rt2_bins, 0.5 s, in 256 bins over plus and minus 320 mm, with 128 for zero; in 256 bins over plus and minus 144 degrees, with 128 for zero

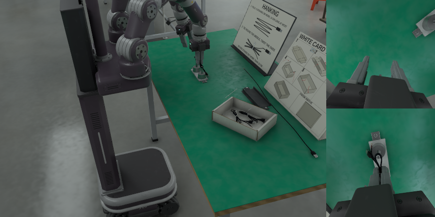R 430 34 80, -1 0 -100, -100 1 1, 8. L 438 244 106, 23 2 -97, -77 -61 -19, 56. Base. Camera -88 -1404 838, 17 81 -56, 97 -25 -7

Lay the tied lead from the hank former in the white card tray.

0 128 129 138 128 128 128 233 153 143 130 128 137 106 103 128 128 128
